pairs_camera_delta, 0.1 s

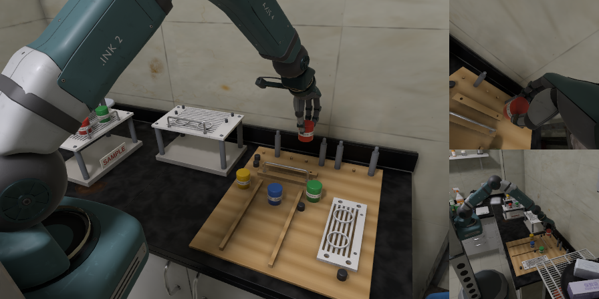R 224 -68 859, 12 86 49, 62 -45 64, 33, tips 15 21 124, 24 69 126, 6 69 126. Base. Camera 601, -6 -84 -53

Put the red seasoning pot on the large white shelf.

position x=-55 y=-15 z=+17 rotation rx=-0.3 ry=-4.2 rz=-2.7 grip=-14 thumb thumb_x=+1 thumb_y=+16 thumb_z=-3 index index_x=-1 index_y=-9 index_z=-2 middle middle_x=+0 middle_y=-8 middle_z=-2 | base forward=+0 left=+0 turn_left=+0.0
